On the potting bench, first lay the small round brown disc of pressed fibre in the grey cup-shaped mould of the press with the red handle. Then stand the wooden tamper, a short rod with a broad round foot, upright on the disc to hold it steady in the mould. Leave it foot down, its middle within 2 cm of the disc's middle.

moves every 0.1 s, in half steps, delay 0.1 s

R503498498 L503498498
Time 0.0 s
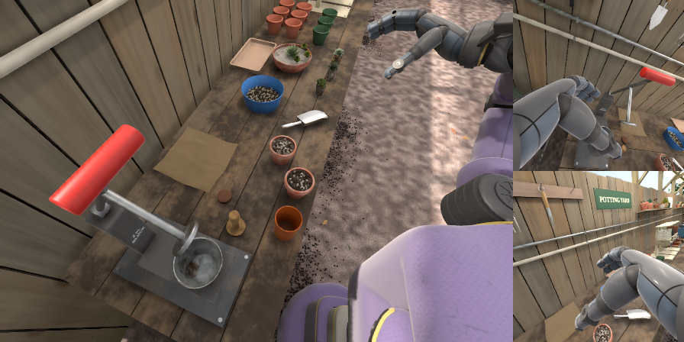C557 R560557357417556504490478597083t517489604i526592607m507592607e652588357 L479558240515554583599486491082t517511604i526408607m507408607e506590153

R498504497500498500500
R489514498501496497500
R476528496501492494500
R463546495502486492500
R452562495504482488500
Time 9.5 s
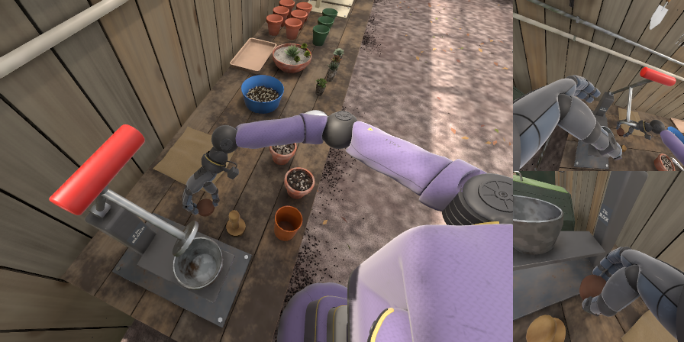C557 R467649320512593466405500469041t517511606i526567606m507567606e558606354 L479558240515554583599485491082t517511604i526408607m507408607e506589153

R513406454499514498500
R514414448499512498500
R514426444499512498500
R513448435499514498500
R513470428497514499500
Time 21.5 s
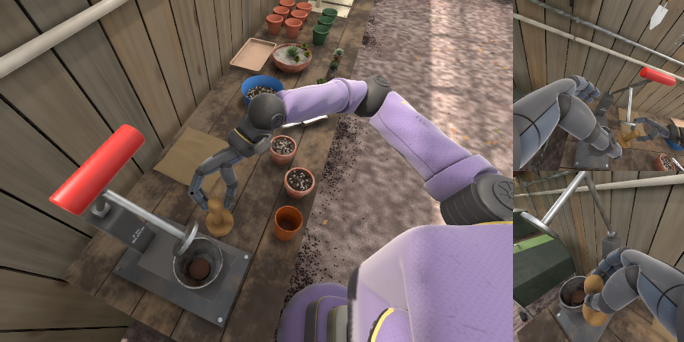C557 R482607302499576435400500501026t517517605i526559606m507559606e573590364 L479558240515554583599486491082t517511604i526408607m507408607e506589153

hold
hold
R497496492
R494496483
R485498469
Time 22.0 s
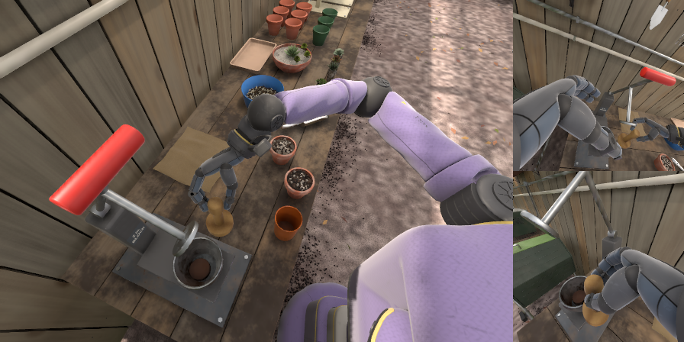C557 R482607301499576435400500501026t517517605i526559606m507559606e572591364 L479558240515554583599486491082t517511604i526408607m507408607e506589153

R479500459
R472502449
R470502446
R473508446
R477516453e461498473
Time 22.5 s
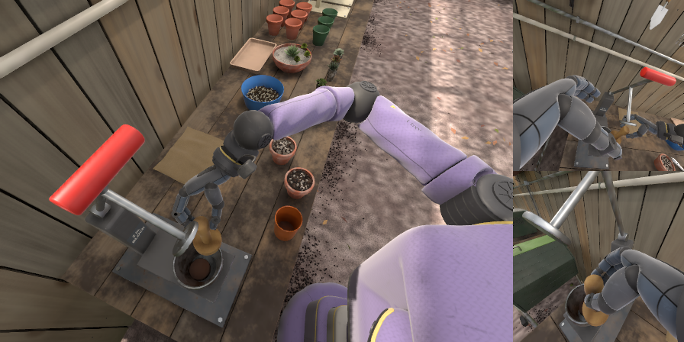C557 R475608290499576435400500501026t517517605i526559606m507559606e563590359 L479558240515554583599485491082t517511604i526408607m507408607e506589153

R485526465
R490532478
R495538489
R500540496
R502536499
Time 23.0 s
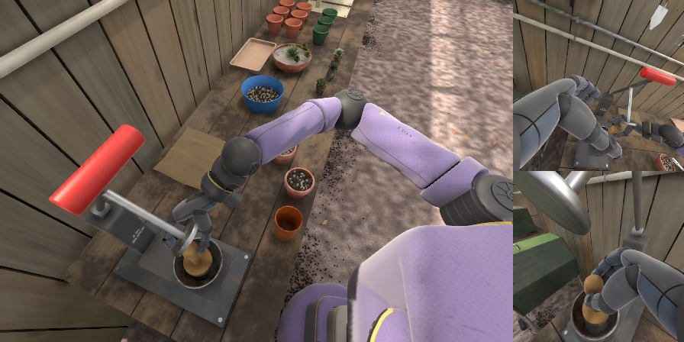C557 R471616282499576436400500501026t517517605i526559606m507559606e557592354 L479558240515554583599486491082t517511604i526408607m507408607e506589153

R503530501
R503522501
R503514498
R503508498
hold
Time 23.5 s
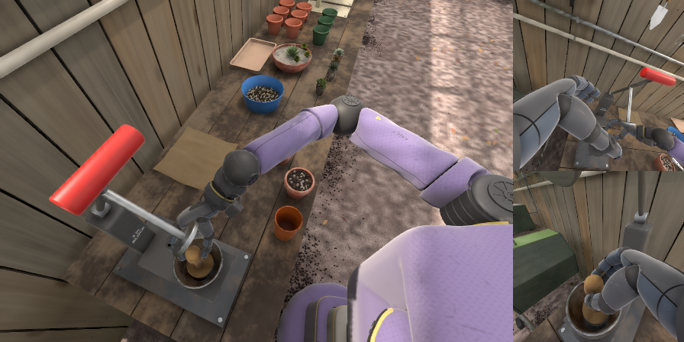C557 R470624282499576436400500501026t517517605i526559606m507559606e557596355 L479558240515554583599486491082t517511604i526408607m507408607e506589153

R502502499
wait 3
Rt501508499i500495499m500497500
Rt499500500i500501500m500501500
Rt500498500i500502500m500502500
Rt500496500i500504500m500504500
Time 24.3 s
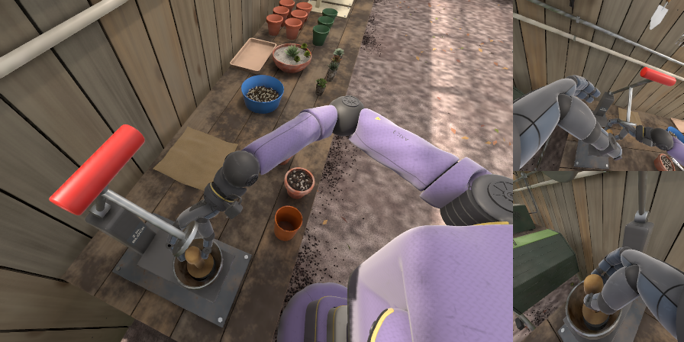C557 R470625282499576435400499501028t518516606i526560607m507560607e557596354 L479558240515554583599485491082t517511604i526408607m507408607e506590153

Rt500492500i500509500m500509500
Ri500510500
Rt499497500i500507500
Rt499501500i500502500
hold
hold
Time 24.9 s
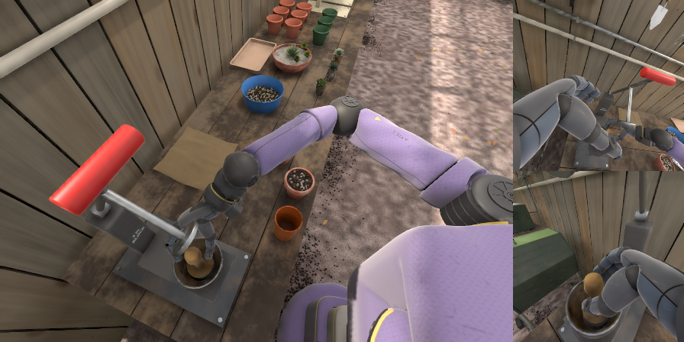C557 R470625282499576435400500501044t517510606i526569607m507569607e557597354 L479558240515554583599486491082t517511604i526408607m507408607e506589153

R504496502t500489500i500511500m500511500
R503494508t500489500
R502490515
R503486524
R505484535
R507480548
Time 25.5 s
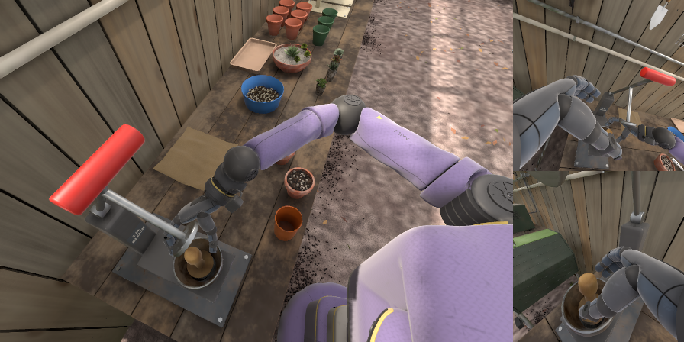C557 R470624285499576435400500501064t517500606i526580607m507580607e559596356 L479558240515554583599486491082t517511604i526408607m507408607e506589153

R512478559e525492517
R516476570e533490522
R518478574
R520480568
R517484556
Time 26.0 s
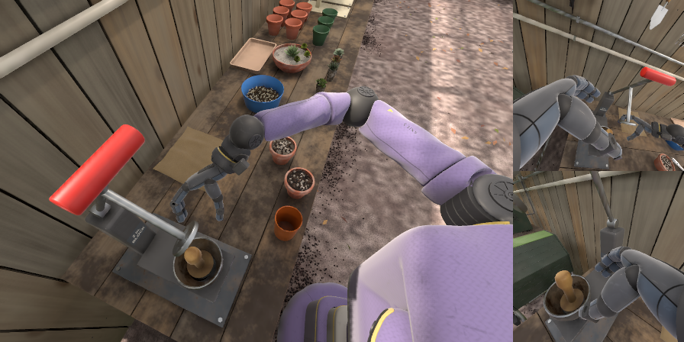C557 R473619302499576435400500501065t517500606i526580607m507580607e567595361 L479558240515554583599486491082t517511604i526408607m507408607e506590153

R513488539
R508492521
hold
hold
hold
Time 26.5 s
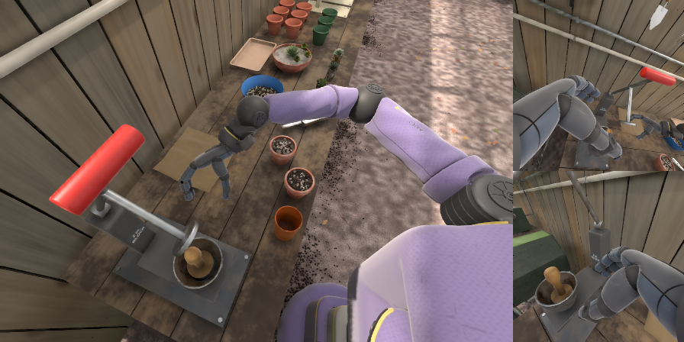C557 R476616312500576435400500501065t517500606i526580607m507580607e571595364 L479558240515554583599486491082t517511604i526408607m507408607e506589153

R503496498
hold
hold
hold
hold
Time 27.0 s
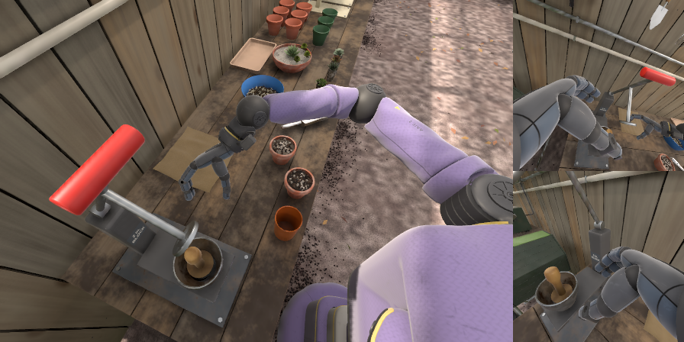C557 R476616312500576435400500501065t517500606i526580607m507580607e571595364 L479558240515554583599486491082t517511604i526408607m507408607e506589153

hold
hold
hold
hold
hold
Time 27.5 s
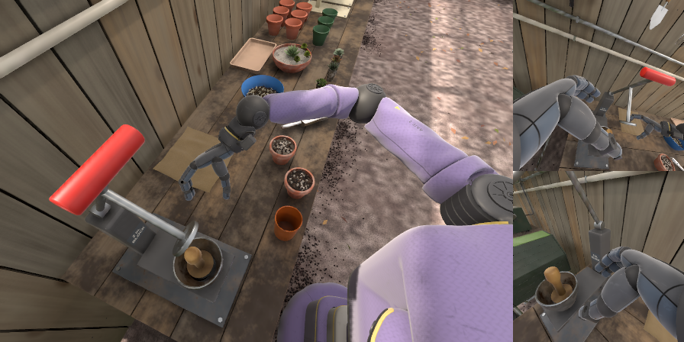C557 R476616312500576435400500501065t517500606i526580607m507580607e571595364 L479558240515554583599486491082t517511604i526408607m507408607e506589153

done
